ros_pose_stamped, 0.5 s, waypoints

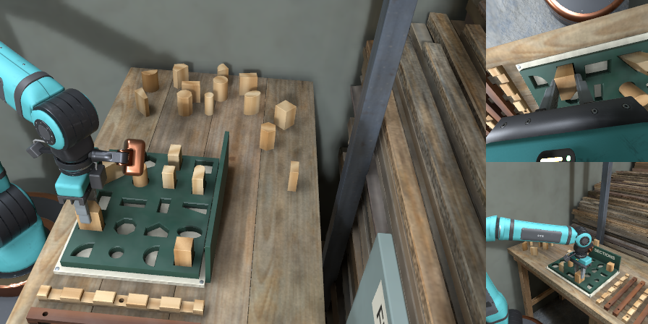R 397 -216 66, 0 0 -100, 5 100 0, 31. Camera 695 -863 791, 0 75 -67, 100 3 4
pose: {position: {x: 0.3975, y: -0.2160, z: 0.0661}, orientation: {x: -0.024, y: -1.000, z: -0.001, w: 0.001}}
gripper: {position: 0.0309}

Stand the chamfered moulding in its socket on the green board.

pose: {position: {x: 0.3970, y: -0.2158, z: 0.0586}, orientation: {x: -0.024, y: -1.000, z: -0.001, w: 0.001}}
gripper: {position: 0.0004}
